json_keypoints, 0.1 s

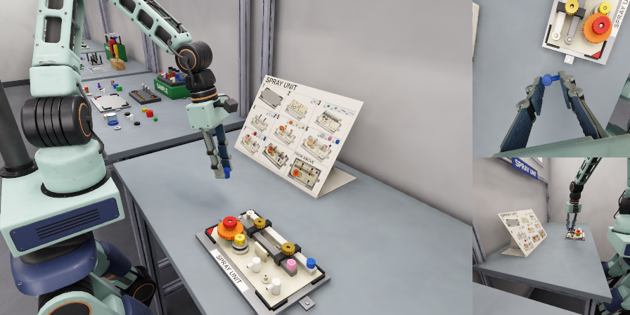R 359 -118 132, 12 -19 -98, -86 -52 0, 29. Base. Camera 15 -713 525, 48 74 -47, 84 -55 -1
{"arm": {"points": [344.5, -95.3, 249.1, 379.9, -104.9, 132.2, 337.6, -130.5, 132.0]}, "base": [0.0, 0.0, 0.000]}

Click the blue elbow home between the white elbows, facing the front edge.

{"arm": {"points": [334.0, -146.7, 244.2, 354.6, -166.4, 127.2, 336.5, -174.7, 127.1]}}
